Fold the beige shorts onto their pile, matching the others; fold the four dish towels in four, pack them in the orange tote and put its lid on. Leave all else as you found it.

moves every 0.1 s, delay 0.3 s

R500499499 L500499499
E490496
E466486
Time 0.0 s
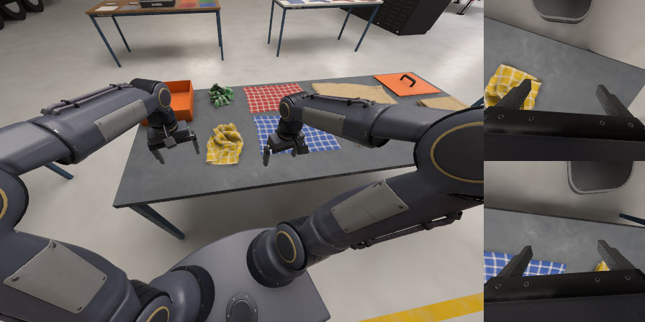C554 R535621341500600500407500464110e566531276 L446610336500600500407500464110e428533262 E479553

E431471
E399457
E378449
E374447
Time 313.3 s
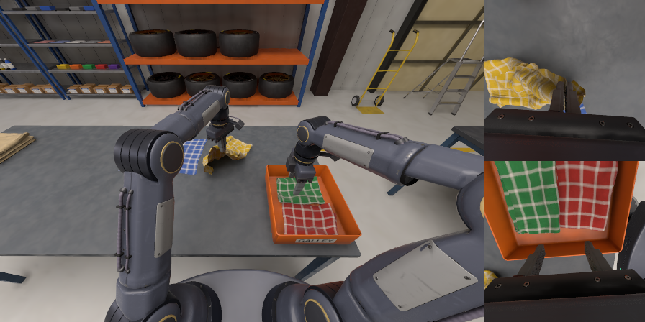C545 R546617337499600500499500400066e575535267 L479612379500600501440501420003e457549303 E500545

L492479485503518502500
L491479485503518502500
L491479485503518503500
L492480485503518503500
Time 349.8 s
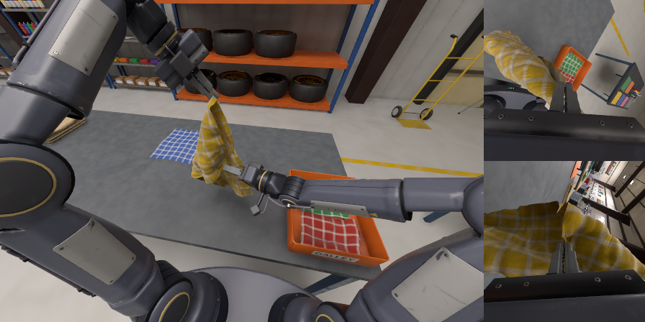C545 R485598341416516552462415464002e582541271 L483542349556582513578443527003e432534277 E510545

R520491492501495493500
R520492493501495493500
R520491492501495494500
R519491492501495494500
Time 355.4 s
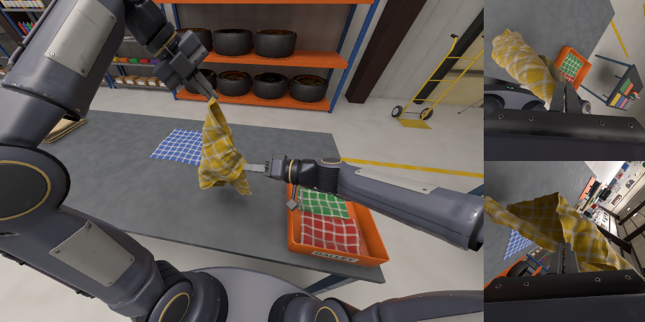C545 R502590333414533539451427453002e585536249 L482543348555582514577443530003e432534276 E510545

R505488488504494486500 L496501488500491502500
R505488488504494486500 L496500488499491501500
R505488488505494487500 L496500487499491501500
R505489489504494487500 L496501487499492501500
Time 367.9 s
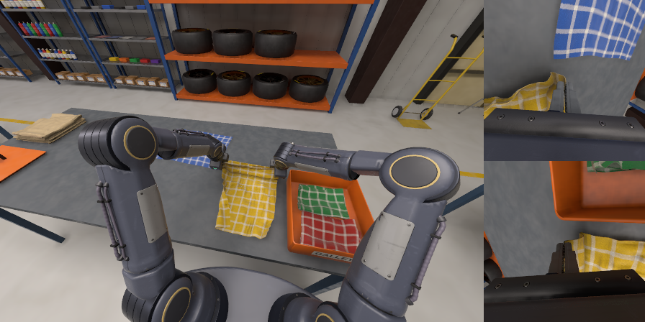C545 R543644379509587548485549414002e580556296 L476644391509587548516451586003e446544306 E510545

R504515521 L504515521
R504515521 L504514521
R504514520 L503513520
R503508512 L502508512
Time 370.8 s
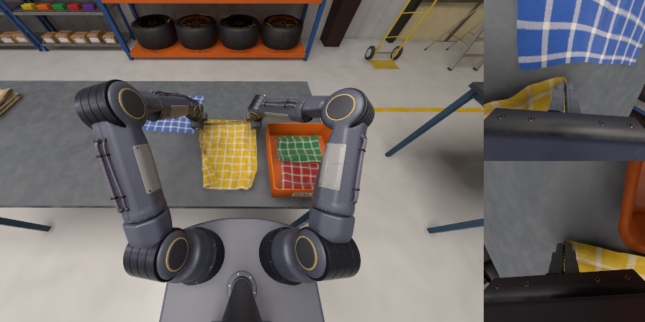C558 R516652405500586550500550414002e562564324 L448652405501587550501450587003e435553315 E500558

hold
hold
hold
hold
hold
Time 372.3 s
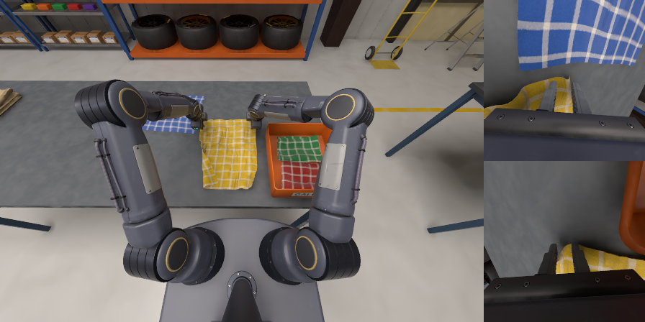C558 R516652405500587549500549413024e563565324 L448652405501588548501452588024e434553315 E500558

R499499507 L501499508497500500500
R500498509499500500500 L500499509498500500500
R500498510499500500500 L500499510498500500500
R500499509498500500500 L500498509
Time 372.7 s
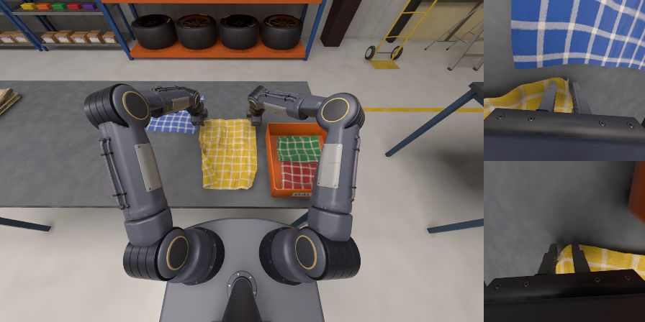C558 R516653406500593537500537407024e562570327 L448652407500593537500463593025e433558319 E500558

R500497506 L500497506499500500500
R500491503498500500500 L500491503498500500500
R500483501 L500483501498500500500
R500473499498500500500 L501472499498500500500
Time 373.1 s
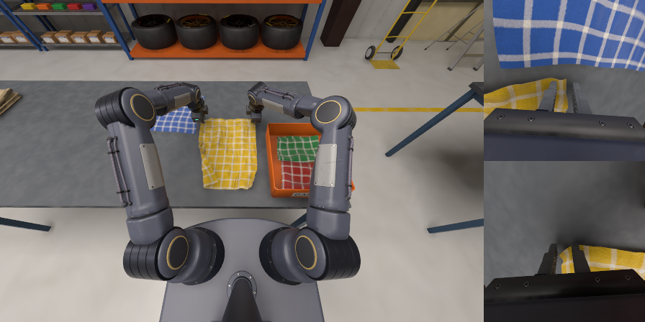C558 R516652410500594534500534406024e560574329 L448652411500594535500465594025e434562322 E500558

R501468499498500500500 L501468498498500500500
R500476499 L501477499
L500491499
hold
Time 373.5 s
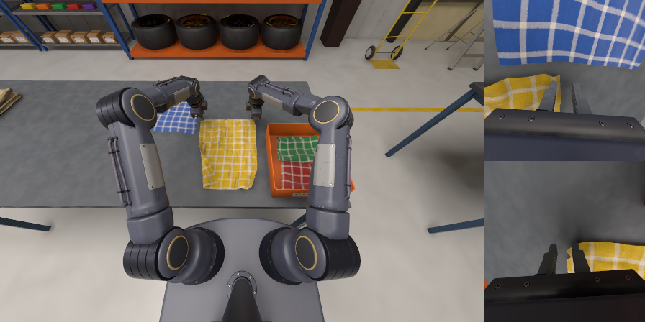C558 R516646411500595532500532405024e559573329 L448646412500595532500468595025e434561321 E500558

R501500499
hold
hold
R501499499
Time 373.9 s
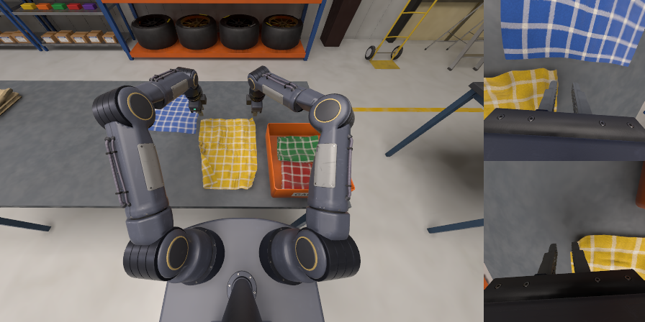C558 R516641412500595531500531405024e558571328 L448640412500595531500469595025e434560320 E500558

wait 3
R500487481497500500515e508492494 L500488482498500500514
R500475464495500500500 L500476465495500501500e499474478
R500467454494500500500 L501467454494500501500
R500471455494500500500 L502471455494500500500
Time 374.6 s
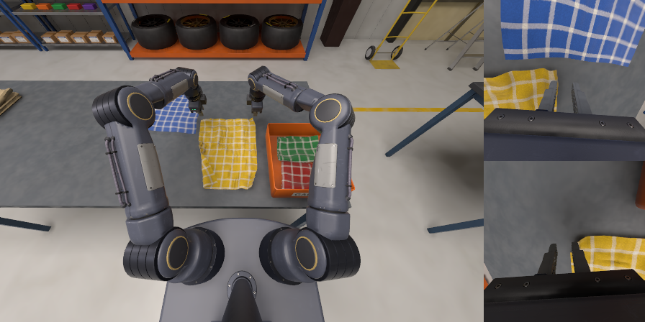C558 R516640411500595530500530405024e558571328 L448640412500595530500470595025e434560320 E500558

R499476456494500500500 L500476456494500500500
R499479455493500500500 L500479455493500500500
R500484454493500500500 L501484454493500500500
R500490456494501500500 L502490455494500500500
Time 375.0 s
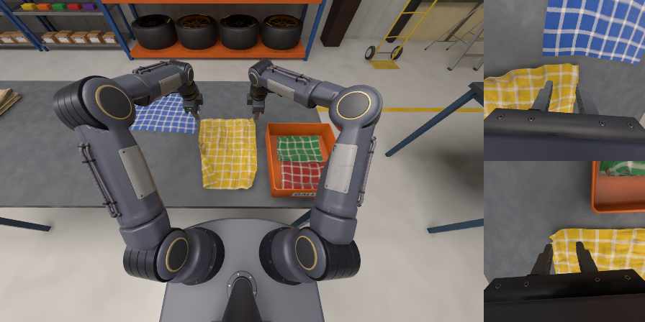C558 R516628394500597523500523403039e564561321 L448629394500597523500477597039e432548309 E500558

R500495455495500500500e513487483 L502495455495500500500
R500498455495500500500 L502497455496500500500
R501499455496500500500 L503499455496501500500
R501499456496500500500 L504499456496500500500
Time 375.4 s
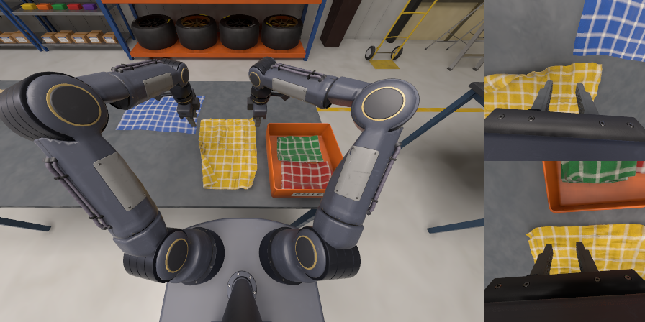C558 R516623376500599515500515401039e569552312 L448623376500599515500485599039e430540297 E500558

R501499455497500500500 L505499455496500500500
R501499455496500500500 L507499455496500500500
R501499455496500500500 L508500456497500500500
R501500455496500500500 L508500455497500500500
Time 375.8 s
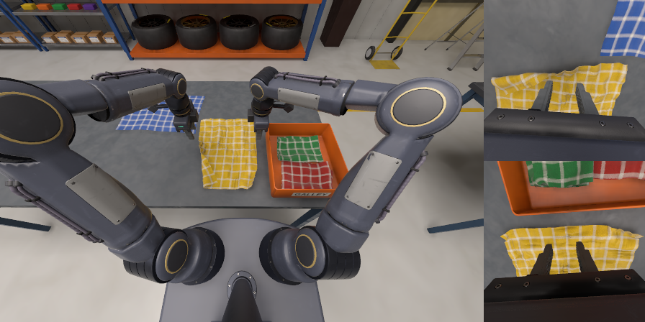C558 R516623357500600509500509400039e573546304 L449623358500600510500490600039e427534285 E500558

R501500456497500500500 L509499455496500500500
R501499455497500500500 L510499454496500500500
R502499454496500500500 L511499454496500500500
R502499456496500500500 L509500457497500500500
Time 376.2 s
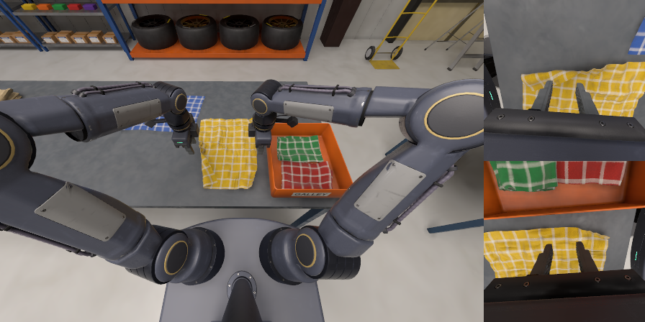C558 R516623339500600505500505400039e576540294 L452623340499600505500495600039e424531273 E500558

R501500473 L506500473498500500500
R500500489
hold
hold
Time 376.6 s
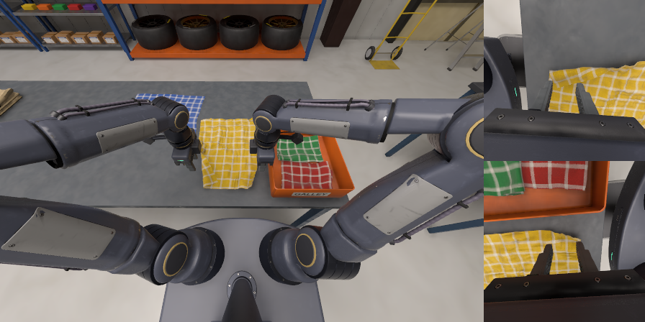C558 R517623322501600500500500400039e578536284 L456623322499600501500499600039e422530262 E500558

R501499499 L500499499
hold
hold
L500499499
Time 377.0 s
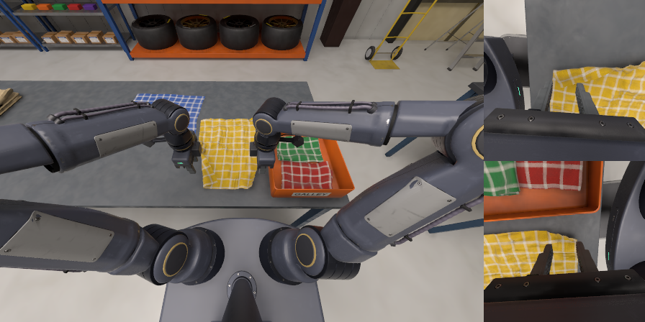C558 R517623321500600500500500400039e578535282 L457623321499600500500500600039e422530260 E500558

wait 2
R491509496500500500508e498505513 L505506501500495500497
R482519494 L509514504500490500500
R478524494 L512519507500488500500
R480523495 L511518506500488499500
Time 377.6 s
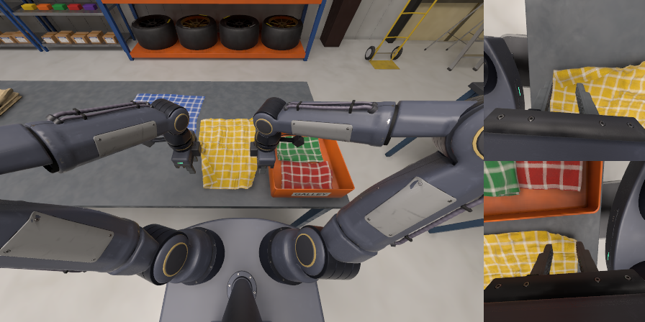C558 R517623321500600500500500400039e578535282 L456623321499600500500500600039e422530260 E500558

R483522494500500501500 L510517504500488499500
R486522495 L509517503500487499500
R489521496 L509517502500487500500
R492521498 L508518502500488500500
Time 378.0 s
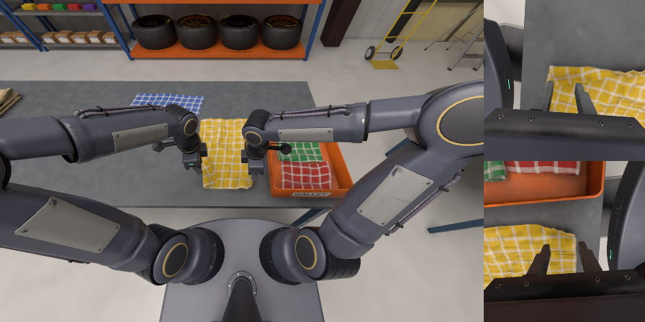C558 R509631319501600500500500400047e574538292 L461629324500600500485500599036e424530268 E500558

R496521498 L508518501
R498522499 L508519501
R499522499 L507519500
R499521499 L506519500
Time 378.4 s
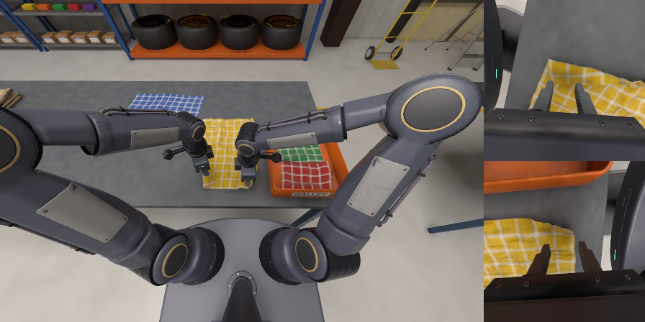C558 R504640318500600499500499400047e569541300 L464637325500600499467501595036e427531275 E500558

R499516499 L505517499
R499512499 L504514499
R501507499 L502510499
R503503499 L500507500501499500500
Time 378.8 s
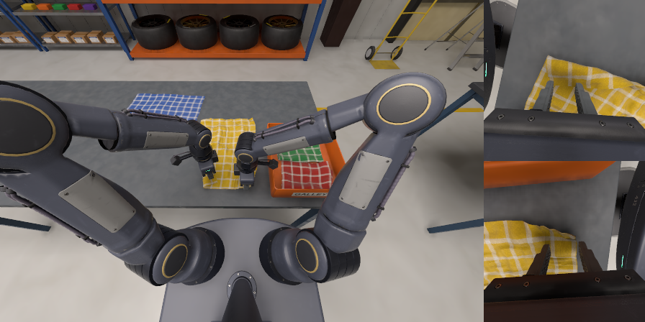C558 R504650318500600499500499400047e565544305 L467645326500600500466500594036e431532283 E500558

R505501499 L500506499
R506501499 L500506499500500500500
R508500500 L500505499
R509500500 L500504500
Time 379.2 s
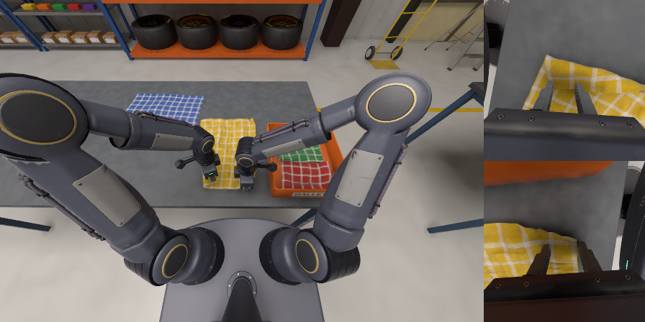C558 R504653318500600499500499400047e564546307 L468650326500600500465500594036e433533287 E500558

R511500499 L500502500
R511500498 L500501499
R508500499
L500500499
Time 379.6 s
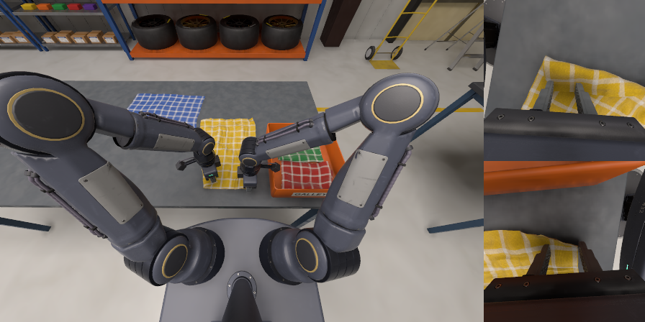C558 R507654318500600500500500400047e566545306 L468652326500600500466500594036e434534289 E500558

hold
hold
hold
hold
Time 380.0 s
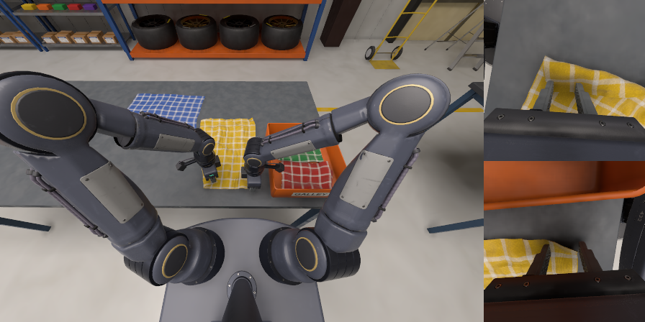C558 R510654318500600499500499400047e568545305 L468653326500600500465500594036e434534289 E500558

R499499499
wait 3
R499500499501501500500 L500501499
R499501500 L500502498
R499502500 L500503498
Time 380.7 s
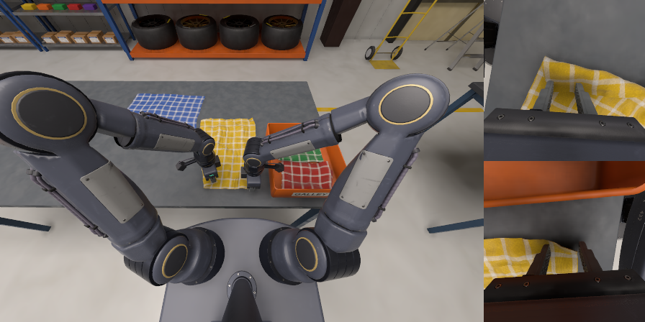C558 R510654318500600499500499400047e568545305 L468653326500600500465500594036e434534289 E500558

R499502499 L501503499
R498502499 L501503499
L501502499
L500501499
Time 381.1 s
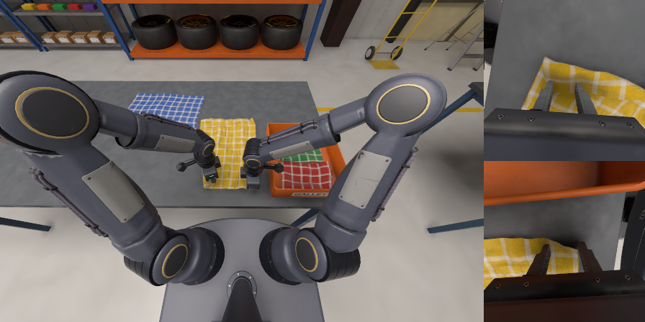C558 R509655318500600500499500400047e567545305 L468654326500600500465500594036e434534289 E500558

L500501499
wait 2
R499501499500500500494 L500501499500500500496
hold
R500501499500499500493
hold
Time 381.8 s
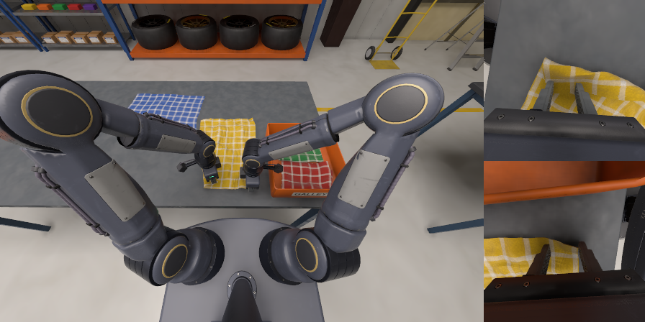C558 R509655318500600501499501400047e567545306 L468655326500600500465500594036e435534290 E500558

hold
hold
R500501498499500500495 L500501499500500500496
hold
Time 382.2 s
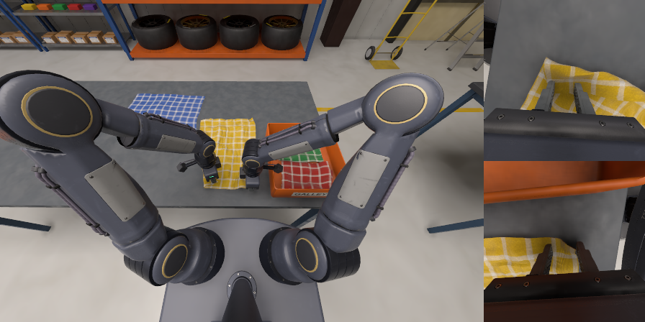C558 R509655318500600501499501400040e566545306 L468655326500600500466500594032e435534290 E500558

hold
hold
R500501499500500501494 L500501499500500500496
hold
hold
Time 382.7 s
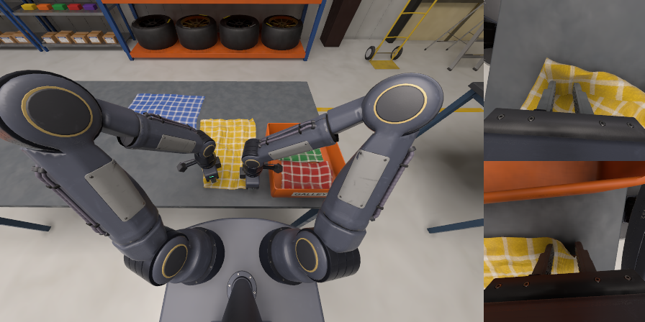C558 R509655318500600501499501400035e566545306 L468655326500600500466500594028e435534290 E500558

hold
R500501498499500500495 L500501499500500500496
hold
hold
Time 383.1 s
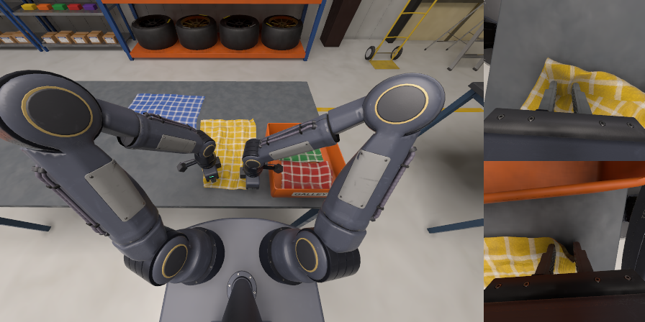C558 R509655318499600501499501400029e567545305 L468655326500600500466500594025e435535290 E500558

hold
R500502499500500500494 L500501499501500500496
hold
hold
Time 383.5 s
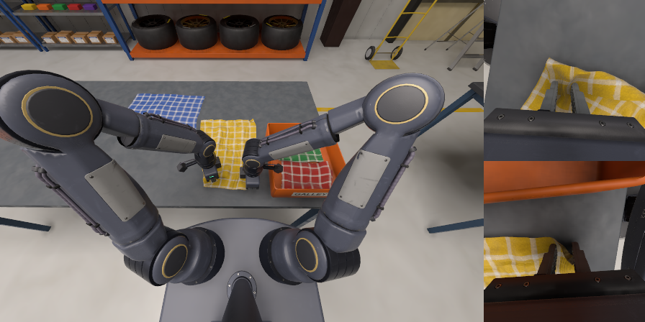C558 R509655318500600501499501400025e567545305 L468654326500600500466500594021e435535290 E500558

hold
R500501498499500500495 L500501499500500500496
hold
hold
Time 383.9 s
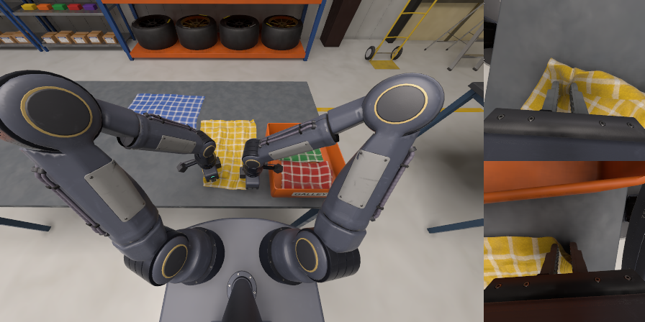C558 R509655318500600501499501400019e567545306 L468654326500600500466500594017e435534290 E500558

hold
R501502499500500500493 L500501499500500500493
R501502499500500500493 L500501499500500500493
R501502498500500500495
hold
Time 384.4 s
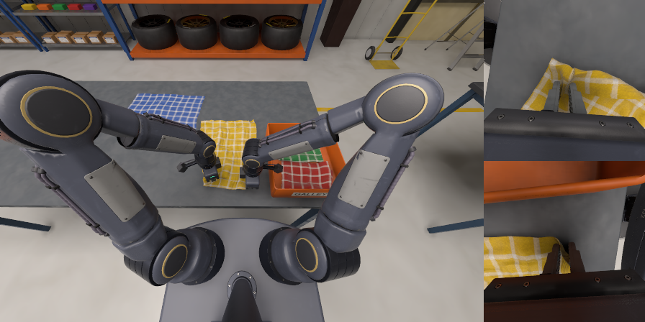C558 R508655318500600501499501400014e567545306 L468654326500600500466500594014e435534290 E500558

hold
hold
hold
hold
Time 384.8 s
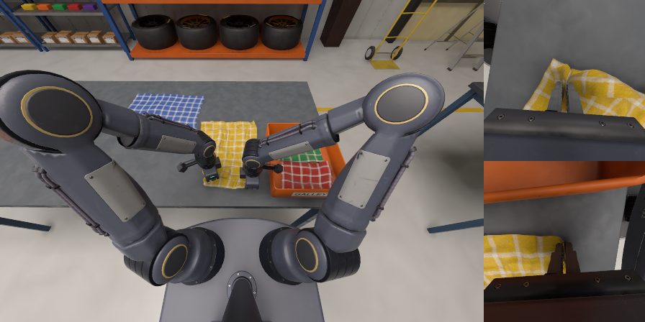C558 R508655318499600501499501400004e567545305 L468654326500600500466500594007e435534290 E500558

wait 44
R501499499499499500500 L499499500500499500500
R501497499 L498496501
R500495500499499499500 L498493501
R500493500499500499500 L497491501500499500500
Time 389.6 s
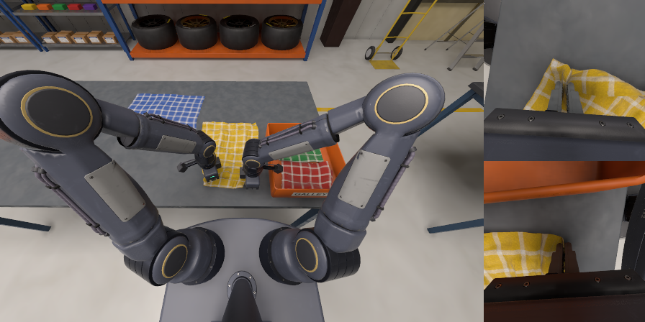C558 R509655318500600501499501400002e567545305 L468654326500600500466500594007e435534290 E500558

R501491501e505500499 L497490501500496500495
R502490501 L497489502500493500500
R501489502 L496487502500491500500
R501489503 L495487502500491500500
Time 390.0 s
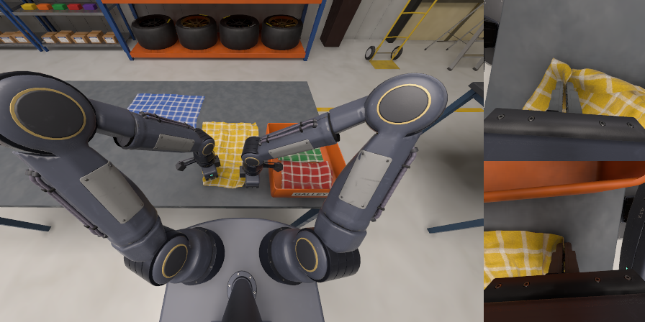C558 R508653318500600500500500400002e567545305 L467652326500600500465500594005e433534288 E500558

R501487505 L495486503500491500500
R502487505 L495486503500491500500
R502491503 L495490502
L497496501500497501500
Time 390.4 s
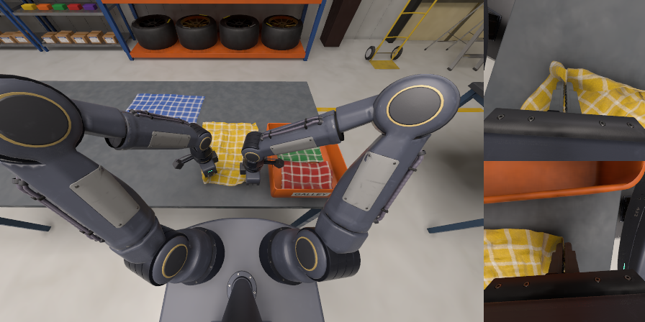C558 R509649319500600500500500400002e570544303 L466647327501600500454500589003e432532284 E500558

R503500499
L498500499
hold
L497500499500500501509
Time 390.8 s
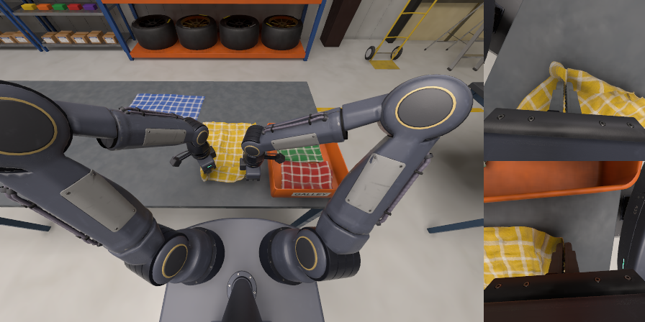C558 R508645321499600500500500400002e571543301 L465643328501600500447501585003e430532282 E500558

hold
L497499500501499501500
L497499500501498502509
L497499499
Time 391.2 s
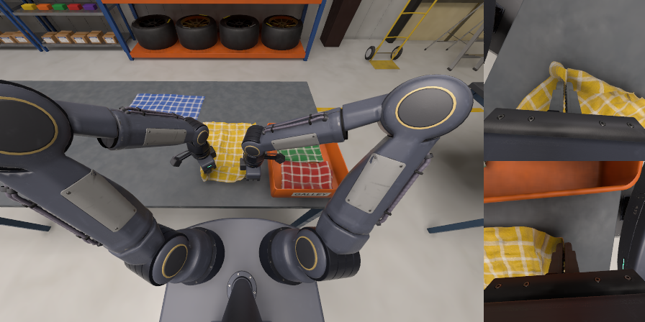C558 R509645321499600500500500400002e571543301 L465644328501600500447501585003e430532282 E500558

L497499499
L498499500500499500500
L498499500
L498499500500499501500
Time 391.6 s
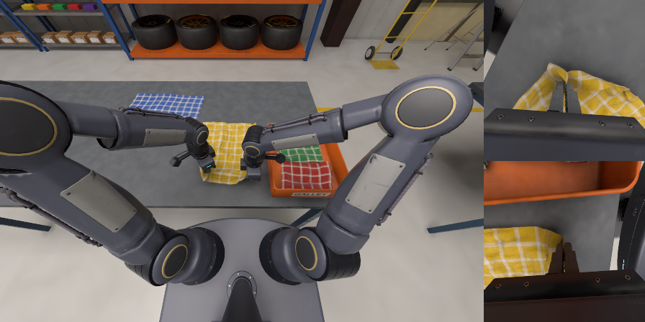C558 R509645321500600499500499400002e571543301 L464643328500600500445500584004e431532281 E500558

L497498500500498501500
L497498500500497500500
L496498500500497500500
L495499499500497500500
